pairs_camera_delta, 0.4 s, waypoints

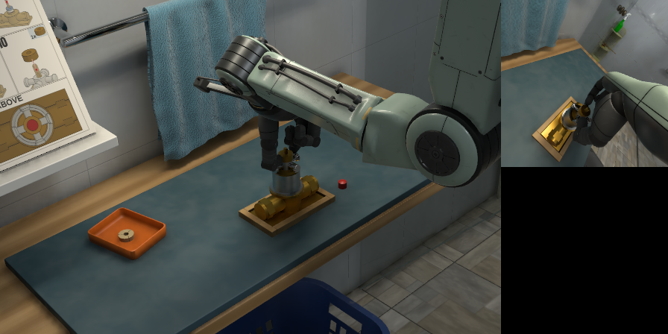R 64 -12 1324, 6 85 52, 60 -45 66, 19, tips 22 29 129, 23 82 130, 8 53 78, -13 51 69. Camera 814, -6 -85 -53

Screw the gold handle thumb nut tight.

position x=+1 y=-1 z=+2 rotation rx=-1.5 ry=-27.0 rz=-16.4 grip=-1 thumb thumb_x=+0 thumb_y=+0 thumb_z=+0 index index_x=+0 index_y=+2 index_z=+0 middle middle_x=+0 middle_y=-1 middle_z=+11 ring ring_x=+0 ring_y=-2 ring_z=+9
